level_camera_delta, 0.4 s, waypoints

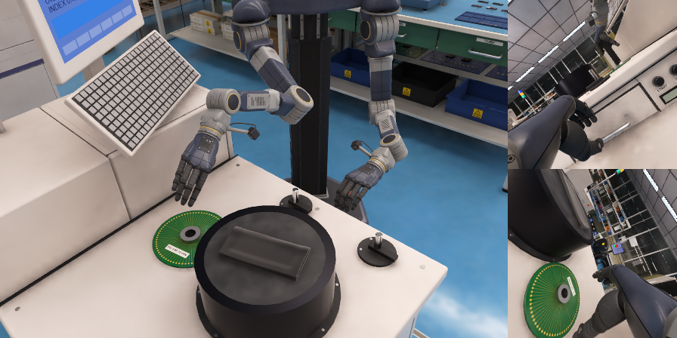R -203 682 821, -45 87 -19, -4 -24 -97, 96, tips 15 -12 123, 21 106 124, 4 106 125, -13 107 122, -28 104 102. L 193 858 928, -46 78 -42, 55 62 56, 30, tips 15 -24 124, 21 -69 125, 4 -69 125, -12 -70 122, -27 -72 109. Camera 1636, -5 61 79, 100 8 0

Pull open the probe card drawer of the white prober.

R500500500t500500500r500500500 L465556472500500500499i500500499m500500500l500500500
